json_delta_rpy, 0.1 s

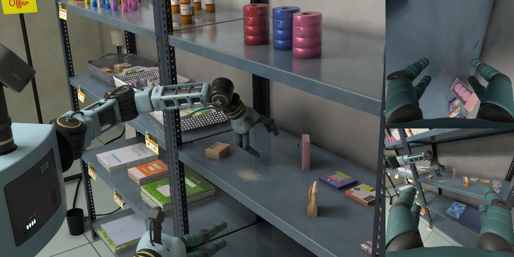R 483 -84 178, 18 98 -8, 98 -19 -4, 112, tips 19 -66 131, 19 66 131, -19 66 131, -19 -66 131. L 520 611 59, 47 35 -81, 58 57 58, 72, tips 19 45 131, 19 -44 131, -19 -44 131, -19 44 131. Camera 747 -896 707, -26 89 -36, 96 26 -7

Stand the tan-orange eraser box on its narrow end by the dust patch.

{"left": {"position": {"x": -21.4, "y": 2.3, "z": 3.1}, "rotation": {"roll": 5.0, "pitch": 5.4, "yaw": -5.3}}}
